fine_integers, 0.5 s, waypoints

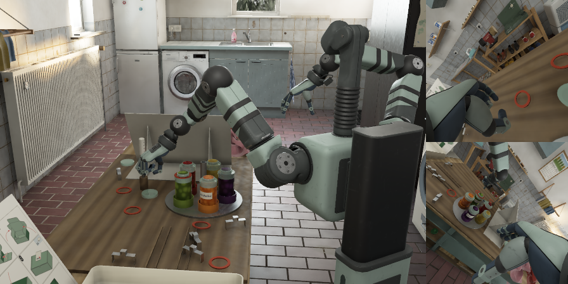R 354 -58 332, 0 0 -100, 63 78 -1, 81, tips 13 -10 103, 18 89 104, 3 90 105, -11 90 102. L 466 458 141, 4 6 -100, -3 -100 -6, 12, tips 14 -22 91, 14 -56 92, 6 -37 62, -8 -34 55. Base. Camera -886 874 720, 85 -41 -31, -44 -90 0
35398,-5832,33248,-10528,-29578,86,8060,1254,-1038,10328,1774,8902,10426,331,8964,10527,-1054,8993,10217,46577,45769,14106,-30783,474,-569,1190,1386,-2201,9072,1439,-5607,9190,553,-3694,6228,-818,-3390,5527,0,0,0

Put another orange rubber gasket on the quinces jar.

35346,-5801,33272,-10531,-29583,96,8060,1251,-1032,10330,1776,8896,10428,329,8961,10529,-1056,8988,10219,48879,54416,5554,-31272,2402,13,1195,1384,-2223,9070,1447,-5527,9183,553,-3706,6177,-816,-3390,5538,6,16,-3
